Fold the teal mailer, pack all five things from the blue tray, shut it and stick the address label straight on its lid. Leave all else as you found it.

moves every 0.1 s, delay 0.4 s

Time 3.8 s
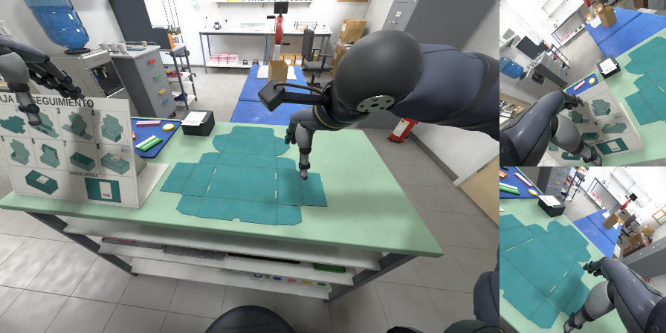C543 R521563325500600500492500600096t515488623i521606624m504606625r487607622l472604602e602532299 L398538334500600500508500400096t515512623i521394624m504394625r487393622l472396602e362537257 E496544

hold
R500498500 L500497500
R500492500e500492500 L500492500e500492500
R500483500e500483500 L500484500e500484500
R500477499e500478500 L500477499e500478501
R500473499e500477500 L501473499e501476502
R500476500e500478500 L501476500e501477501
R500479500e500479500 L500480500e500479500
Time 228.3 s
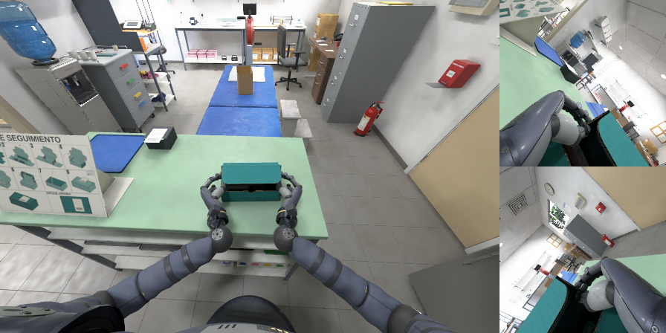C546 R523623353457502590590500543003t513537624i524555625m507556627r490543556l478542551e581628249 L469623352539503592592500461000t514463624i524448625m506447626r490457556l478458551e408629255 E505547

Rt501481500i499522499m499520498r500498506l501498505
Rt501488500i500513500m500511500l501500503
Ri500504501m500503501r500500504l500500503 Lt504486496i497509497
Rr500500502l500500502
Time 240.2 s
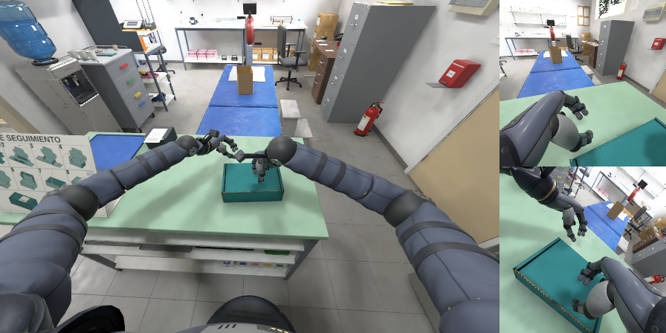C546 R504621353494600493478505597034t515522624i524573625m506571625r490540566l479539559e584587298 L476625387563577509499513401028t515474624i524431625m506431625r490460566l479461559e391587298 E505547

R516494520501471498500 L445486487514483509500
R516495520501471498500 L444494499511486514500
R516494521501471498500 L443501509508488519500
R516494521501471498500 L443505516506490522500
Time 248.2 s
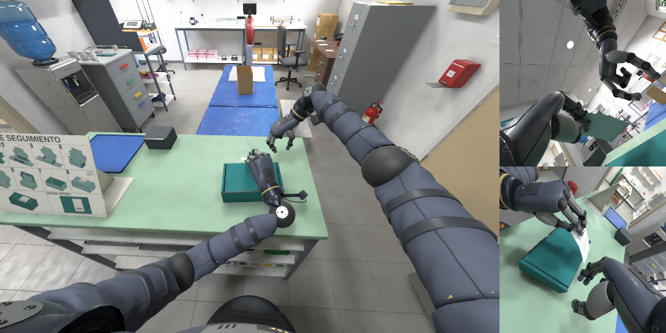C546 R526612381512599501401512497035t515521624i524572625m506572625r490540566l479539560e567566310 L498606360454538580501591458000t516458623i524449625m506450625r490457556l478458551e449627276 E505547

R498501499 L500515495t505462477m497523485
R487504495 L500514493
R475508491 L500514491
R466511489 L500514490
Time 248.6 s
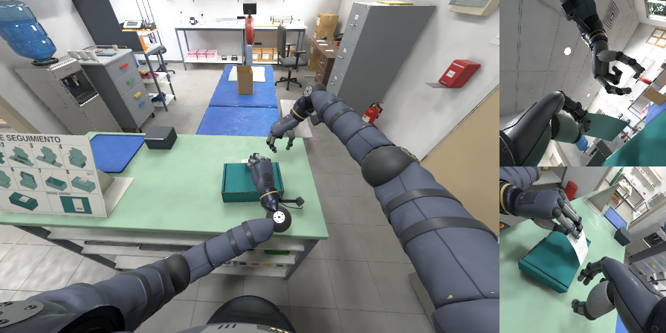C546 R526612381512599501401512497035t515521624i524572625m506572625r490540566l479539560e567566310 L498611359454535582494590458000t516458623i524449625m506450625r490457556l478458551e446628275 E505547

R462512488500499500500 L500514491
R464515487 L500515491
R470519488 L500515492
R481522491e495511498 L500512493
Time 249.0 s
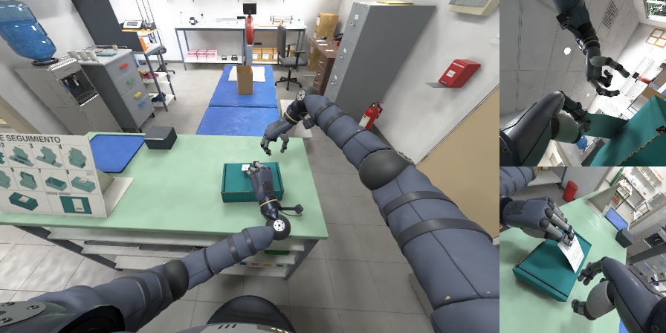C546 R519615378512599501401512497036t515521624i524572625m506572625r490540566l479539560e566568310 L498617356454535582494590458000t516458623i524449625m506450625r490457556l478458551e445630272 E505547

R491521494500500500500e498509498 L501509495
R497516497e499507498 L501505497
R499511499
R500506500 L500500500
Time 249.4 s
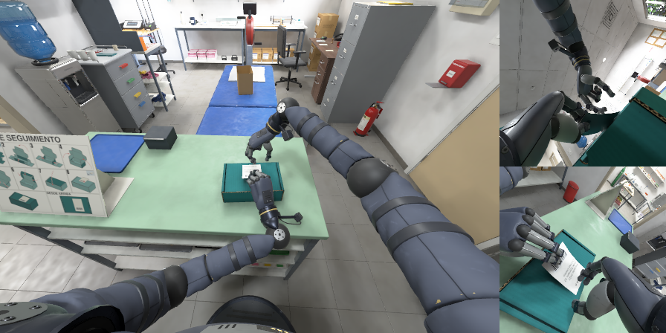C546 R504622373512599501401512496036t515521624i524572625m506572625r490540566l479539560e562574310 L498624352454535582494590458000t516458623i524449625m506450625r490457556l478458551e445631269 E505547

Ri500501500
Rm500502501
hold
Ri500502501 Lt503470484i495515492m498518488
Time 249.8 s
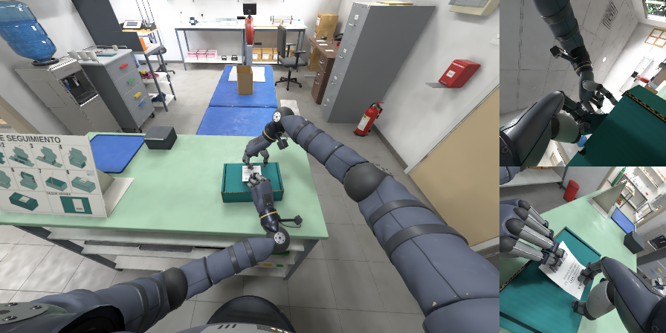C546 R502628372512599501401512496034t515521624i524571625m506571625r490540566l479539560e561577309 L498626351454535582494590458000t516458623i524449625m506450625r490457556l478458551e444631268 E505547

Ri500503501m500503501 Lt501489496i498505498m499506497
Lt500501500i499499500m500499500
Ri501503501 Lt500502500i499498500m500498500
Ri501503501m501503501 Lt500503500i500497500m500497500
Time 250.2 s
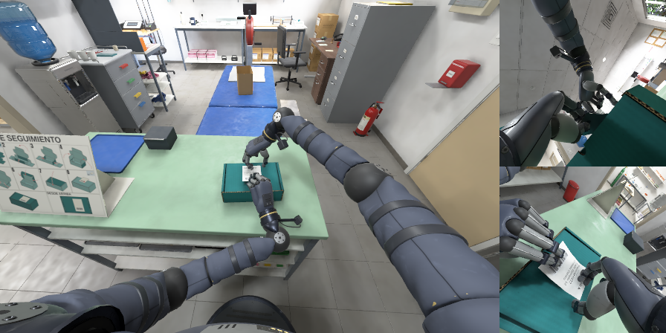C546 R502628372511599501401511496034t515521624i523570625m506571625r490540566l479539560e561577309 L499626351454535582494590458000t516458623i524449625m506450625r490457556l478458551e445631268 E505547

Ri501504500 Lt500503500i500496500m500496500
Rm500503501 Lt500513500i499488500m500486499r500502504l500502503
Rm500503501 Lt499516500i500488500r500501503l500501503
Lt499515500i499491501m500490500r500502507l501502506
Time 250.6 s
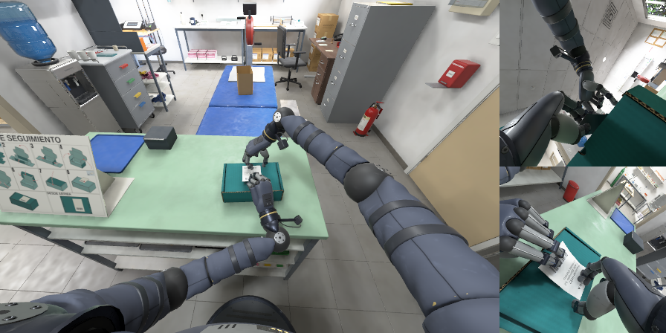C546 R503628372511599501401511496035t515521624i523571625m506571625r490540566l479539560e561577309 L498625351454535582494590458000t515461624i525448625m506448626r490457556l478458551e445631268 E505547

Ri500503501 Lt498511500r500500504l501501504
Lr500500504l500500503
Rm500503502 Lt498509500r500500502l500500502
Lr500500502
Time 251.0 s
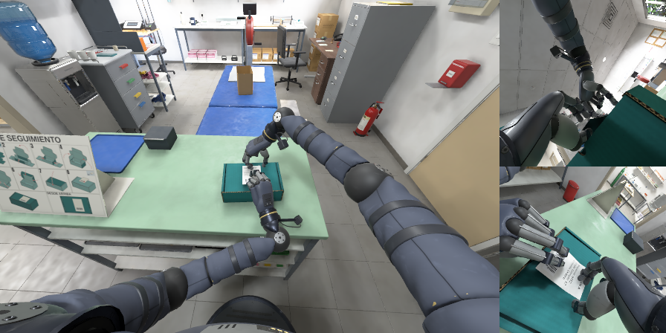C546 R503628372511599501401511496036t515521624i524572625m506572625r490540566l479539560e561577309 L499625351454535582494591458022t516472624i524436625m506435625r490458559l478459553e445631268 E505547

Lt498509501
Lr500501501l501500501
Lr500501501
hold
Rm500504501 Lr500500501l500501501
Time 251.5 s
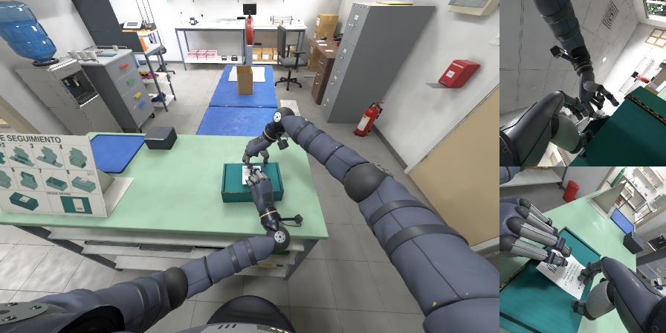C546 R503628372511599501401511496036t515521624i524572625m506572625r490540566l479539560e561577309 L499625352454535582494591458026t516475623i524434626m506433625r490459564l478460558e445631268 E505547

Ri500502500 Lt498507501
hold
hold
L499504498t499506501
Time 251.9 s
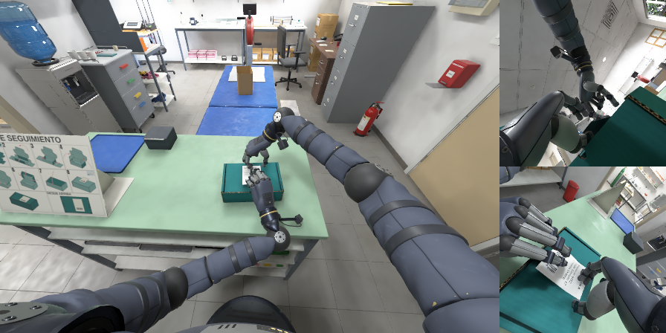C546 R503628372511599501401511496036t515521624i524572626m506572625r490540566l479539560e561577309 L499625351454535582494590458028t515476624i524434626m506433625r490460566l479460559e445631268 E505547

Ri500501501 L499504495
L499504492
L499504489
L500504486
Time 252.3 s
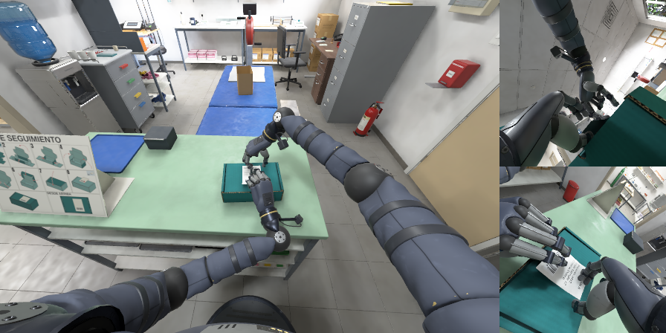C546 R503628372511599501401511496036t515521624i524573625m506572625r490540566l479539560e561577309 L499625351454535582494590458028t515476624i524434626m506433625r490460566l479461560e445631268 E505547

L500503484
L495498479
R501504501 L488492475t501505500e483504489
R501501500i501501500 L474486476t501500500
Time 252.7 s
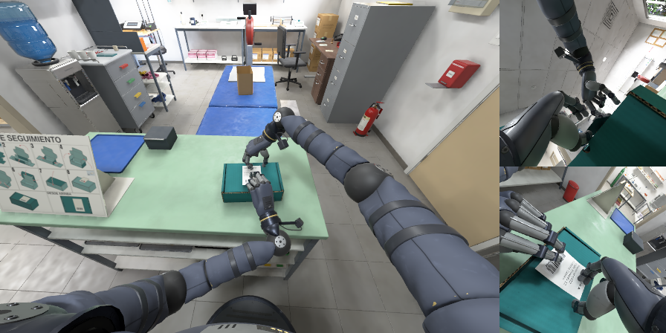C546 R503628372511599501401511496036t515521624i524572626m506572625r490540566l479539560e561577309 L498625348454535582494590458027t513475625i523434626m506433625r490460566l479461560e444632267 E505547

R501497498m500502501 L461481480t501494500
R500495489 L454479483t501493500
R500496480i500499500m500499500 L451478486
R502504482m500498499 L450478491e452490493
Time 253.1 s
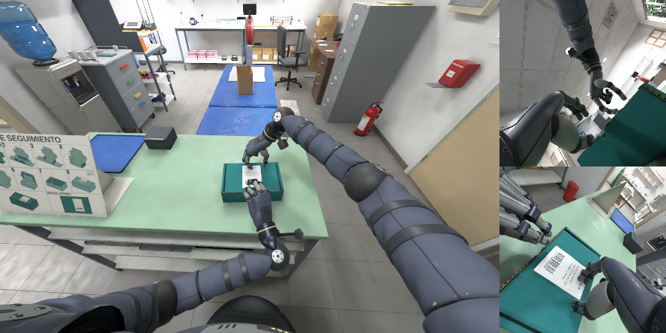C546 R502628372511599501401511496036t515521624i524572626m506573625r490540566l479539560e560577309 L495623338454535582494590458033t514481625i523434626m506433625r490460566l479461560e440633262 E505547

R502509491m500497499 L450480497e451485497
R500508498 L452483502
R500504500i499500500 L456486505
R501500500 L465488505
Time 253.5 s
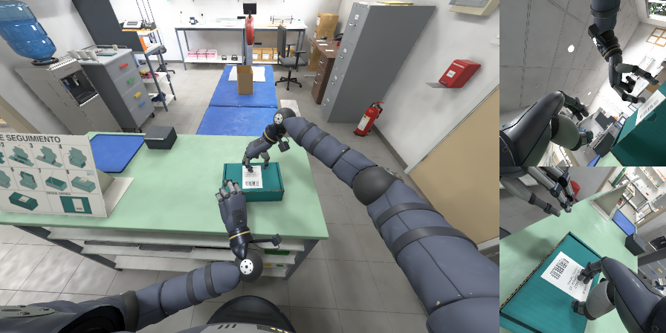C546 R503626367512599501401512496037t515521624i524573626m506574626r490540566l479539560e566579308 L474613330455536582494590457026t515474625i523434626m506433625r490460566l479461560e421633255 E505547

R502497498i500502500 L475491503
R502495489i500502500m500501500 L487495502
R501495480i500501500
R501503483
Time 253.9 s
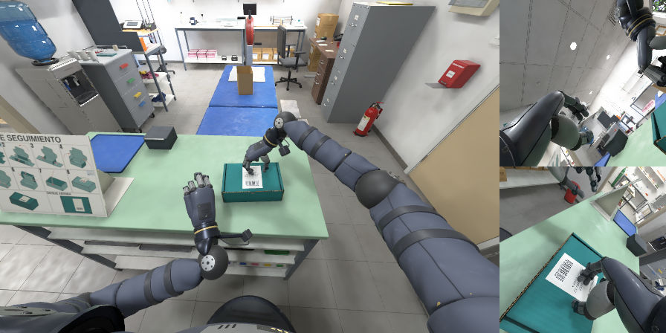C546 R503628365512599501401512496034t515521624i524570625m506571625r490540566l479539560e569581307 L454606331455535582494590458026t515474625i523434626m506433625r490460566l479461560e401625254 E505547

R501510491
R500508497
hold
R500500500
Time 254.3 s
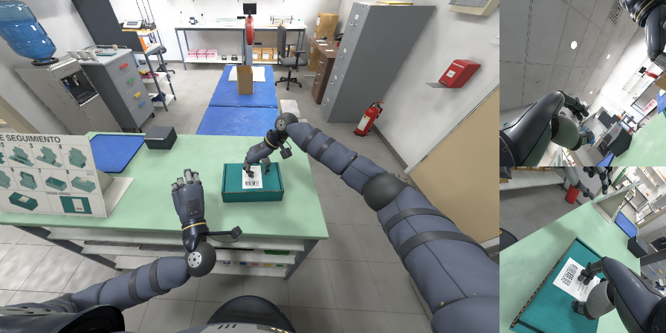C546 R503626360512599501401512496036t515521624i523572626m506572625r490540566l479539560e573581305 L449604332454535582494590458026t515474625i523434626m506433625r490460566l479461560e394622253 E505547

R501496497i501501500e503496501
R501495488i501501500e510497498
R501496480
R501503483
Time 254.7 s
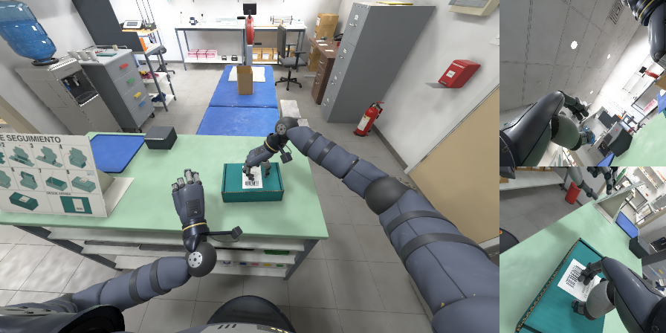C546 R503628358512599501401512496035t515521624i523571625m506572625r490540566l479539560e574583304 L449604332454535582494590458026t515474625i523434626m506433625r490460566l479461560e395622253 E505547

R501509492 L500500499
R500508497
hold
hold
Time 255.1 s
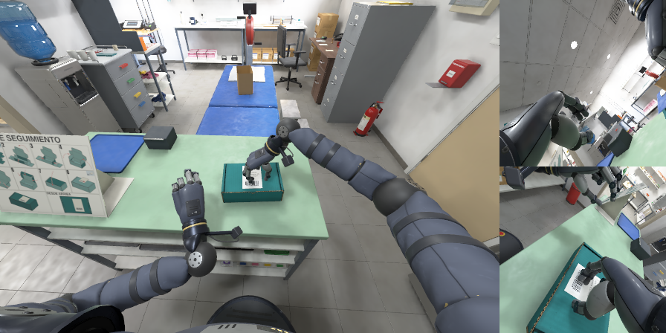C546 R504627352512599501401512496036t515521624i524572625m506572625r490540566l479539560e578583303 L449604332454535582494590458026t515474625i523434626m506433625r490460566l479461560e395622253 E505547

Rm500501501
hold
Rm500502501
R501501500i500502501
R501488500
R504473501m501502501
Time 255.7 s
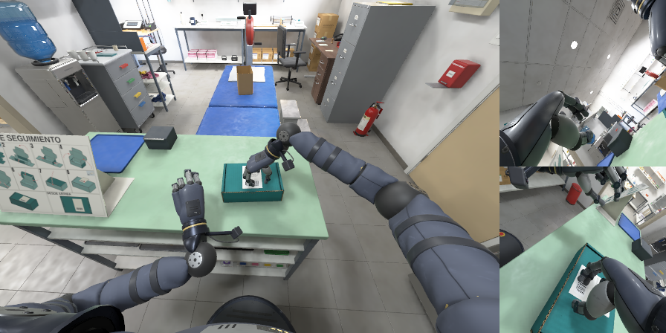C546 R504629351511599501401511496035t515521624i524571625m506571625r490540566l479539560e579584302 L449604332454535582494590458026t515474625i523434626m506433625r490460566l479461560e395622253 E505547

R518467502500500501500m501500500
R535471501500500502500i500499500m500499500
R549479502499500503500
R556485503499500504500e535493483
R558488503499500504500e534493481
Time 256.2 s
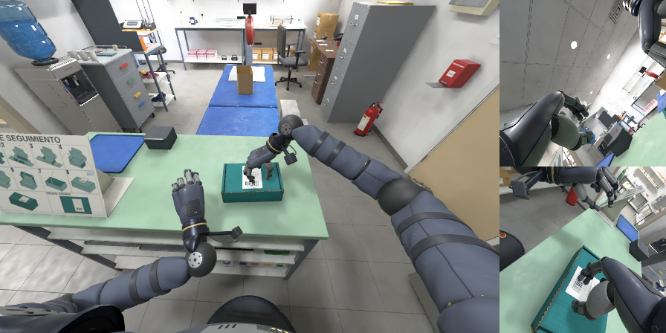C546 R505621351512599501401512496037t515521624i524573626m507573626r490540566l479539560e580582302 L449604332454535582494590458026t515474625i523434626m506433625r490460566l479461560e395622252 E505547

R557488503500500504500e530494481
R554490503500500503500e525494483
R549491502499500503500
R540492502
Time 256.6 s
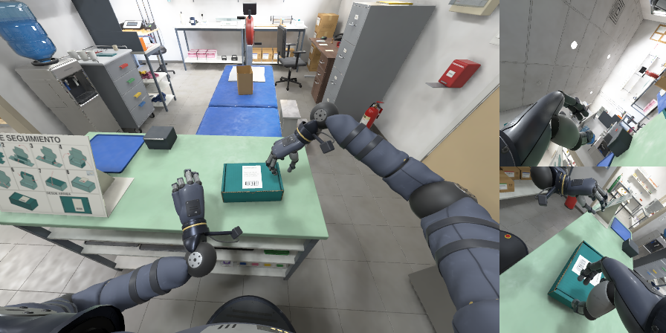C546 R527612352506600500400506496036t515521624i524572626m506572626r490540566l479539560e593578297 L449604332454535582494590458026t515474625i523434626m506433625r490460566l479461560e394622253 E505547

R529494502500500501500
R515497501500500501500
hold
R500500500
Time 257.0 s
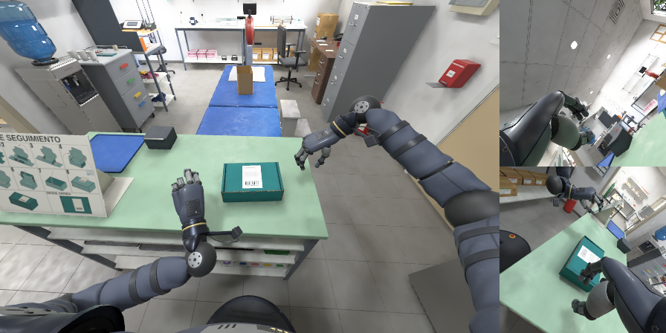C546 R549608354501600500400501496036t515521624i524572626m506572626r490540566l479539560e605575290 L449604332454535582494590458026t515474625i523434626m506433625r490460566l479461560e394622253 E505547

hold
hold
hold
hold
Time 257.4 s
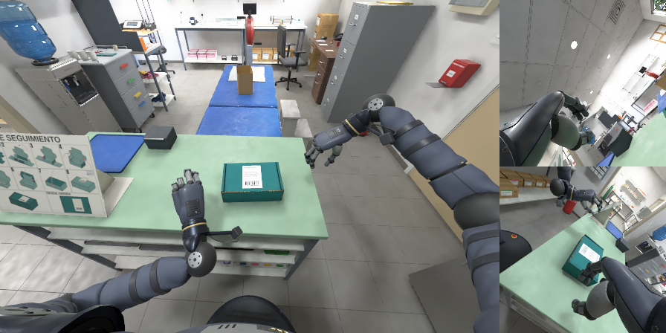C546 R555606354500600500400500496036t515521624i524572626m506572626r490540566l479539560e607575287 L449604332454535582494590458026t515474625i523434626m506433625r490460566l479461560e395622253 E505547

hold
hold
hold
hold
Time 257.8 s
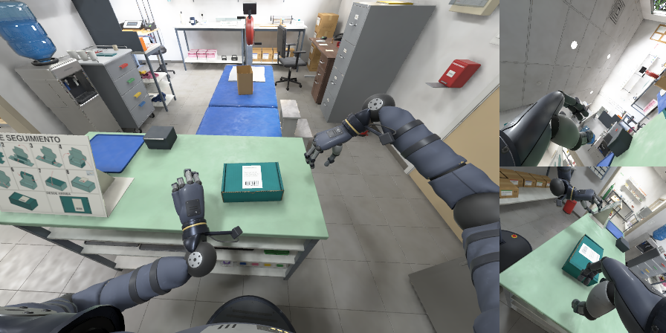C546 R555606354500600500400500496036t515521624i524572626m506572626r490540566l479539560e607575287 L449604332454535582494590458026t515474625i523434626m506433625r490460566l479461560e395622253 E505547

hold
hold
hold
hold
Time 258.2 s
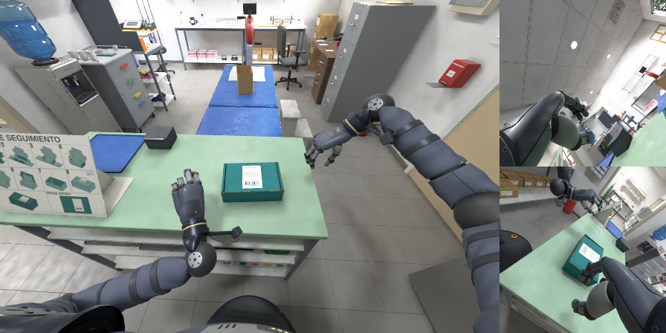C546 R555606354500600500400500496036t515521624i524572626m506572626r490540566l479539560e607575287 L449604332454535582494590458026t515474625i523434626m506433625r490460566l479461560e395622253 E505547

done
